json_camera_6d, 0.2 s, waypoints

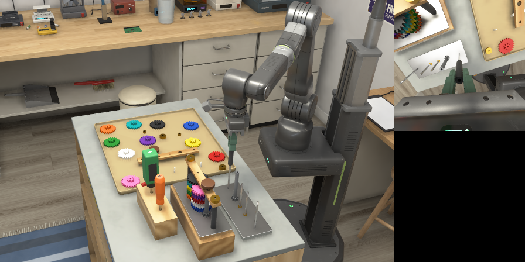R 111 46 1568, -3 84 55, -10 -55 83, 14. Base. Camera 1084, 3 -84 -55
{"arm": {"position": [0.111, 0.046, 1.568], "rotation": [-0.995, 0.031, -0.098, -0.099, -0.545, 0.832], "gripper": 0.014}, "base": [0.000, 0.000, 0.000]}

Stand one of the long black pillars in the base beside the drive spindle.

{"arm": {"position": [0.111, 0.058, 1.576], "rotation": [-0.995, 0.031, -0.098, -0.099, -0.545, 0.833], "gripper": 0.000}, "base": [0.000, 0.000, 0.000]}
